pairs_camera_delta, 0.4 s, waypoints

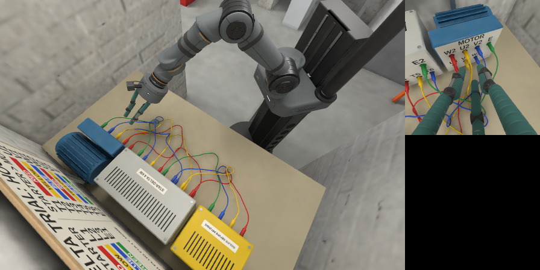R -295 -73 757, -65 59 47, -76 -57 -32, 30. Base. Camera 831, 3 -45 -90

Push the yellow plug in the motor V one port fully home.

position x=-1 y=+1 z=-1 rotation rx=+1.8 ry=-1.0 rz=-0.1 | base forward=+0 left=+0 turn_left=+0.0
